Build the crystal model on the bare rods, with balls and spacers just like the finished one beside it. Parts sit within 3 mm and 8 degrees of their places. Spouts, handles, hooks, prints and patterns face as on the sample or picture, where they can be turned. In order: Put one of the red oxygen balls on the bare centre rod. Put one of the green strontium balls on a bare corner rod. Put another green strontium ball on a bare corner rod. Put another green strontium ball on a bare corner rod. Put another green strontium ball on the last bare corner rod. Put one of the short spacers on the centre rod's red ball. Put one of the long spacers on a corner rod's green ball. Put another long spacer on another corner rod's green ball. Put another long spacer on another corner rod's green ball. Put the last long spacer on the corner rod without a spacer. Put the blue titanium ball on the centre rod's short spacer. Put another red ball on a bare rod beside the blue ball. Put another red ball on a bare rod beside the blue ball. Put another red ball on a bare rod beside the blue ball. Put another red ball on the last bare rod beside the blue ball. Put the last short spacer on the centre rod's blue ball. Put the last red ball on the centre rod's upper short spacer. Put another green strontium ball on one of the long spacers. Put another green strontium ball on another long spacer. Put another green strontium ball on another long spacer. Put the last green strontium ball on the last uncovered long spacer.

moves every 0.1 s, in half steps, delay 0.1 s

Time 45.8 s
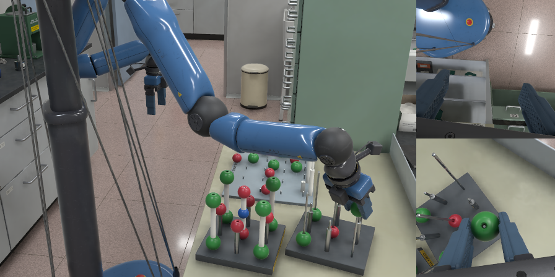C523 R587648492542585533562500422036e501600522 L455650668500600500527500596094e379603645

R500582500
R500580500
R500568500
R500554500
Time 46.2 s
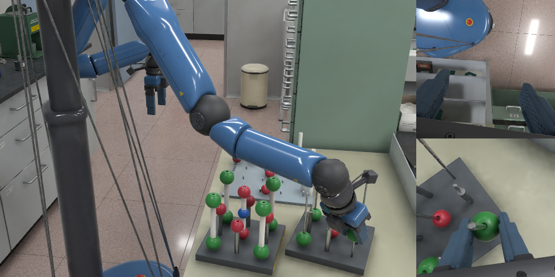C523 R587666492542585533562500422036e502598521 L455650668500600500527500596094e379603645

R500536500
R500522500500500500511
R500512500
R500504500
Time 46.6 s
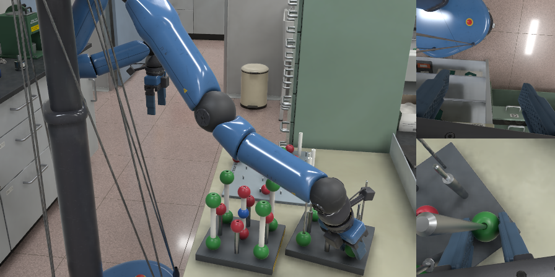C523 R587675492542585533562500422036e505595519 L455650668500600500527500596094e379603645

hold
hold
hold
R500486500
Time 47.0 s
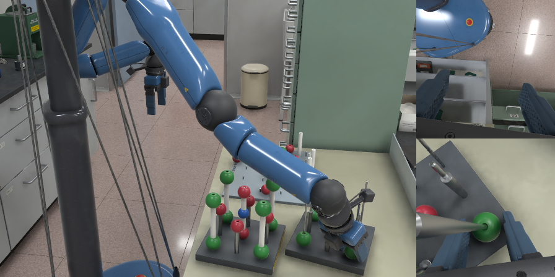C523 R587675492542585533562500422047e505595519 L455650668500600500527500596094e379603645

R500468500
R500442500
R500418500
R500402502
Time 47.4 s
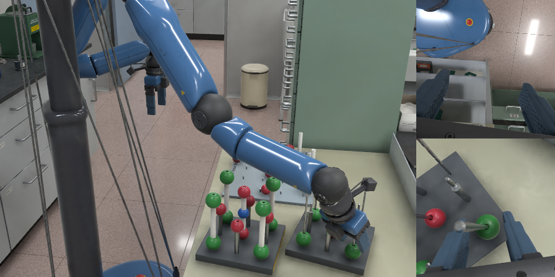C523 R588666492542585533562500422047e503598521 L455650668500600500527500596094e379603645

R498394501
R499394506500500502500
R499402514
R496420536500498502500
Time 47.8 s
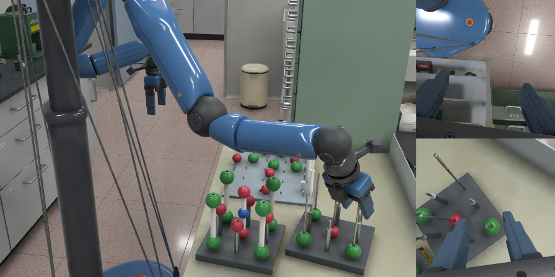C523 R587643493541585532562500422047e500600523 L455650668500600500527500596094e379603645

R492440560497496503500
R490466586497496503500
R486488602497498503500
R485504607497496505500
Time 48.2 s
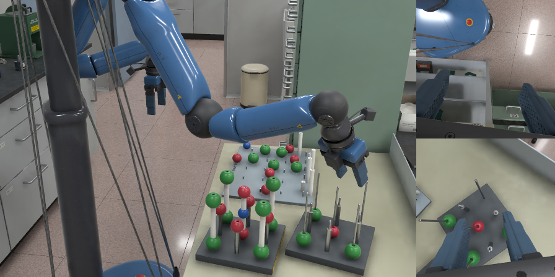C523 R585632508539587531563499423047e499604529 L455650668500600500527500596094e379603645

R486514610497496505500
R487522608497496505500
R485524605497496505500
R485524605497496505500
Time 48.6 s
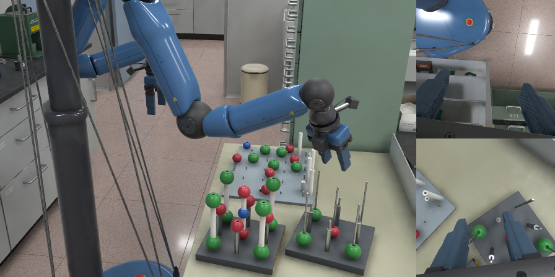C523 R582635532534589529566499424047e493610542 L455650668500600500527500596094e379603645

R485524607497496505500
R485522605497496505500
R485522605497496505500
R485522605497496505500
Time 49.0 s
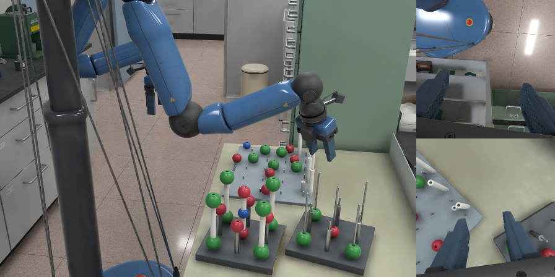C523 R579641555530592527568499426047e487613551 L455650668500600500527500596094e379603645

R485524605495496505500
R485524605495496505500
R485526605497496505500
R486532602497496505500
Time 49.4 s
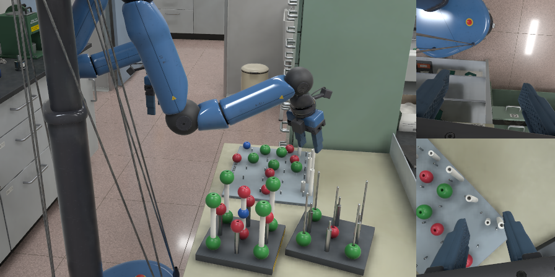C523 R575646579525594524570499428047e484614558 L455650668500600500527500596094e379603645

R487540598497496505500
R487552587497496503500
R489564573497498503500
R492566552
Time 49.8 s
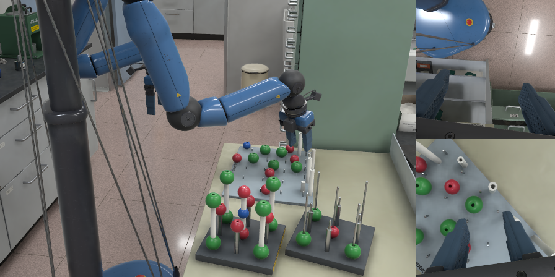C523 R573657600521595521572500430047e485614564 L455650668500600500527500596094e379603645

R497560528500498502500
R499544512
R499526504
R498512500
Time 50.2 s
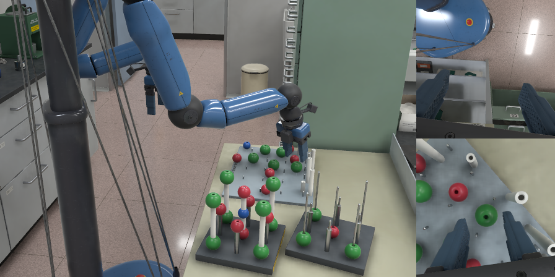C523 R572668606520596521572500431047e485613566 L455650668500600500527500596094e379603645

hold
hold
hold
R502512500
R502528500
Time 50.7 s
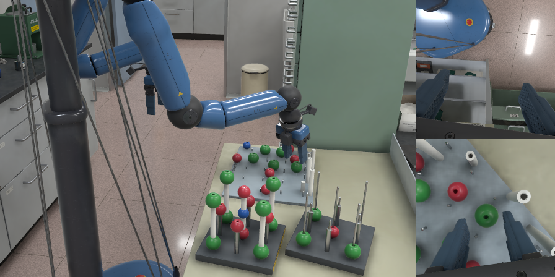C523 R572669606520596521572500431047e485613566 L455650668500600500527500596094e379603645

R502538500
R500540500
R500528500
R500512500
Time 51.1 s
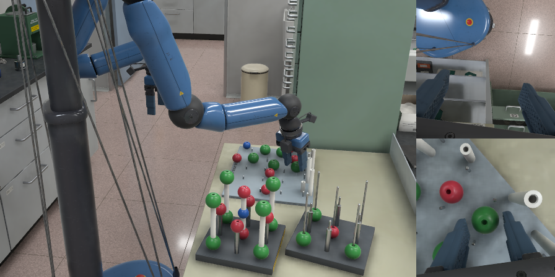C523 R572677606520596521572500431047e486613567 L455650668500600500527500596094e379603645

R500502500
hold
R500500500498500500484
hold
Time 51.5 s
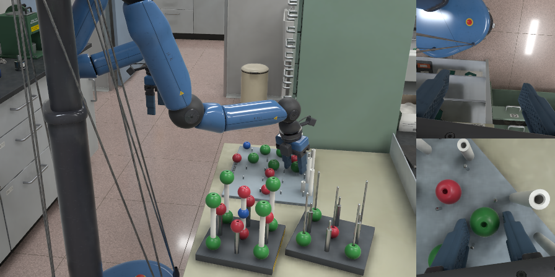C523 R572679606520596521572500431047e486613567 L455650668500600500527500596094e379603645

R500500500
hold
hold
hold
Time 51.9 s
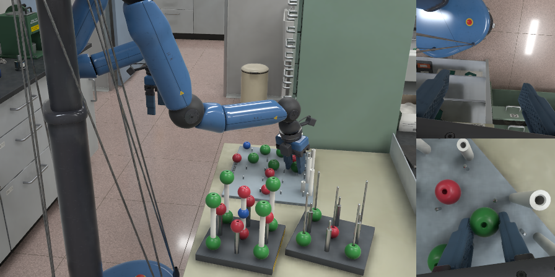C523 R572679606520596520572499431036e486613567 L455650668500600500527500596094e379603645

hold
R500500500500500500493
R500500500500500500504
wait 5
R498488500
R499472498
R501448496
R503428488
